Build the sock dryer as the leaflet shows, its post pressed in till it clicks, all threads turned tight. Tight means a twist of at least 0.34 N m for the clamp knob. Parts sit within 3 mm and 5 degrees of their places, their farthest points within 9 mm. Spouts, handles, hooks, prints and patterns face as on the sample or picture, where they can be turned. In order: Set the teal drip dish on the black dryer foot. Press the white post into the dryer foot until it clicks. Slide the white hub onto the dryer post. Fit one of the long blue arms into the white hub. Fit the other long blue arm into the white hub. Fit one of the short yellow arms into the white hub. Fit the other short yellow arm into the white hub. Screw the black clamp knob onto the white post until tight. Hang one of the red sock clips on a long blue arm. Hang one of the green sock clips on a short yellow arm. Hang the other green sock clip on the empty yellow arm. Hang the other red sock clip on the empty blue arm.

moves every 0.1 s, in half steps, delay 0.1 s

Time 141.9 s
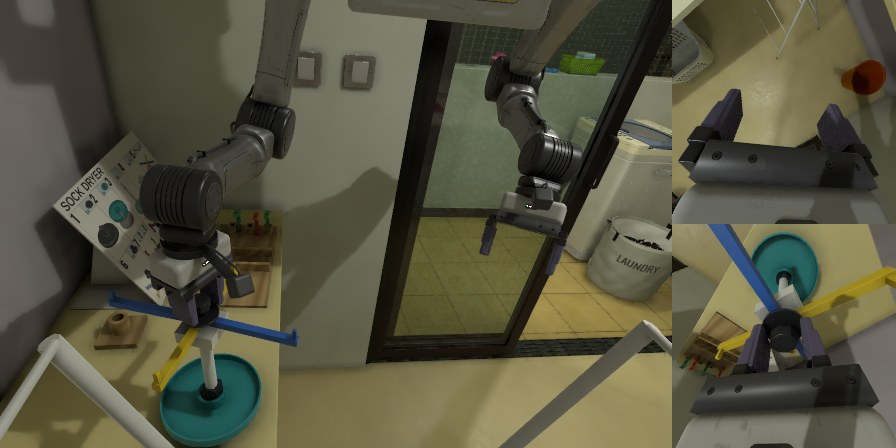C532 R460604350499600500462499407040e469562431 L585596379479587455419511558094e605540480

R499500499499388499500
R499500499500388500500
R501500499500388500500
R500498500501388499500
R499498501501388499500
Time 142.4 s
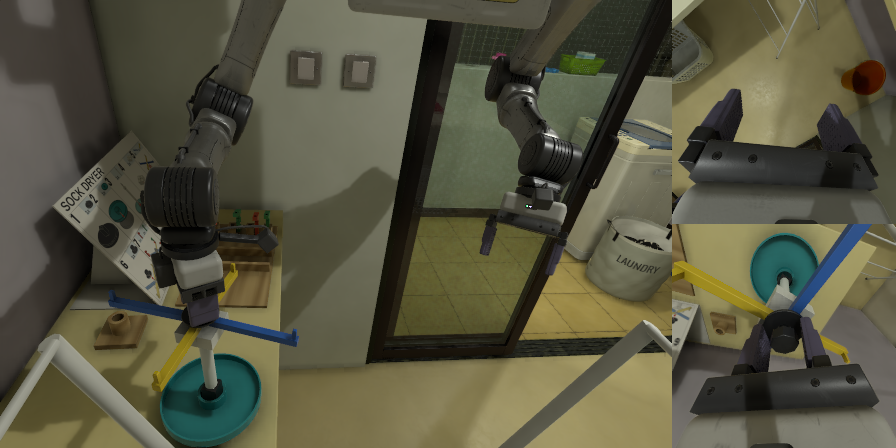C532 R460604350499600500562500421040e449556431 L585596379480587455419511558094e605540480

R500500500500388500500
R501500499500388500500
R500500500500388500500
R499500499501388499500
R500500500501388499500
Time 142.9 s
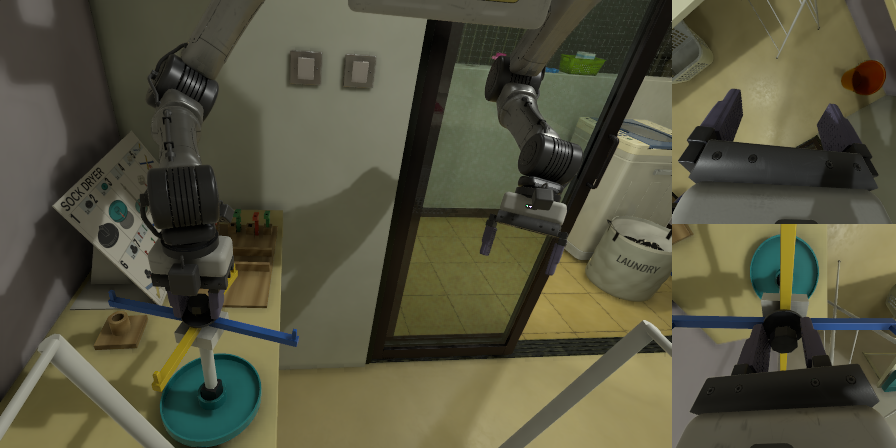C532 R460604350499600499599501514040e433546426 L585596379480587455419511558094e605540480

R500498500500388500500
R500500500500388500500
R500500500500388500500
R500500500500388500500
R500498500500388500500
